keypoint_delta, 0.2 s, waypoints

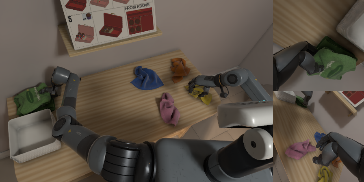R 391 754 551, -1 100 0, -82 -1 58, 35, tips 17 21 123, 26 72 125, 6 72 125, -15 72 121. L -438 908 593, -90 43 -4, -42 -88 -22, 30, tips 16 -23 124, 26 -70 125, 6 -70 125, -15 -70 121. Base. Camera 1757, 8 81 58, 100 -10 0

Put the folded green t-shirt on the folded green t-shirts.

R500500500t500500500i500499500m500500500r500500500 L503499501498496500502504502t500502500i500498500m500498500r500498500 B500500500
